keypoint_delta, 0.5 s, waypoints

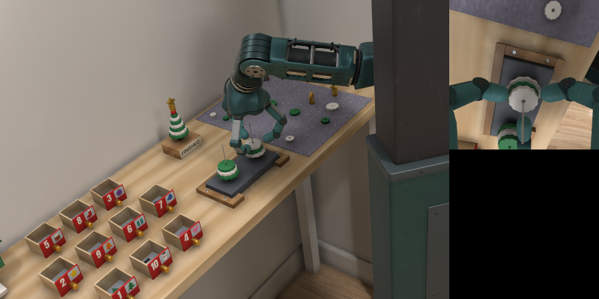R -57 686 1029, 0 100 0, 54 0 -84, 43, tips 0 -30 136, 26 15 136, -26 15 136. Base. Camera 1592, -10 55 83, 99 17 0

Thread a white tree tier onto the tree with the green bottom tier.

R503461504498500503503500495t500500500i500500500m500501500 B501500500
